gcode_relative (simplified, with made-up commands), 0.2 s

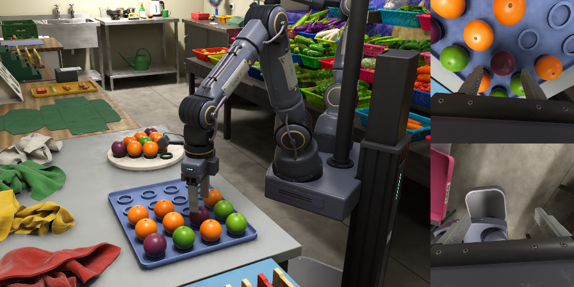R 384 -225 330, 0 0 -100, 0 -100 0, 110. L 114 595 79, 0 0 -100, 29 -96 0, 64. Base. Camera -442 1309 586, 54 -76 -37, -81 -58 0

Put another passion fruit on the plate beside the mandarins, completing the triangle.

T2 G91 G1 X-0.2 Y0.0 Z-0.9
